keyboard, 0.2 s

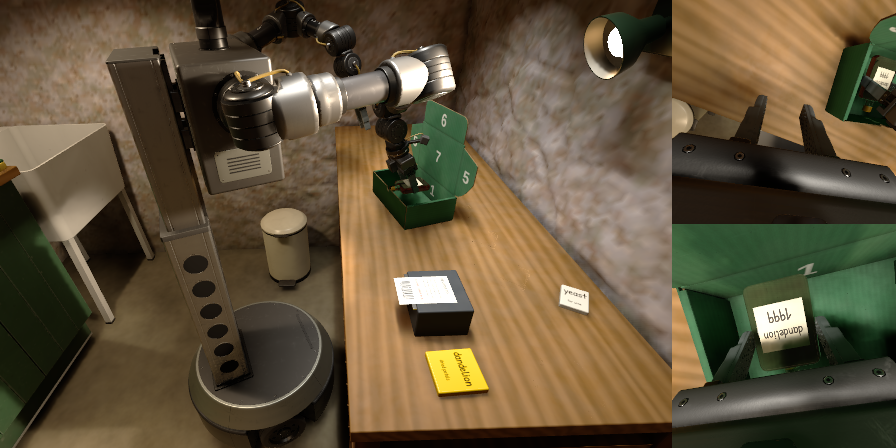R 227 540 1022, 36 93 11, 30 0 -95, 72. L 94 417 1244, 30 95 -8, 28 -17 -95, 40. Base. Camera 598, -1 56 83, 100 2 0

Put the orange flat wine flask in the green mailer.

R> a1 f21 x3
